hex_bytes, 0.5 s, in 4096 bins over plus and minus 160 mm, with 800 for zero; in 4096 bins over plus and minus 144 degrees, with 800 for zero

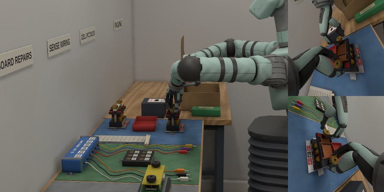R 129 487 2101, 1 100 1, -85 2 -52, 27, tips 13 19 104, 20 59 105, 5 58 106. L 114 487 1994, 1 100 -1, 43 -1 -90, 28, tips 12 -19 104, 20 -59 105, 6 -59 105. Base. Camera 588, 0 21 98, 100 2 0

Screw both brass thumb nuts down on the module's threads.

7F88097FF7FD804767F2380E89E7D47F67B17EA8007AC7E07FF7E87FB808801761EFC80A79A7F080383E7F7800840801800800800
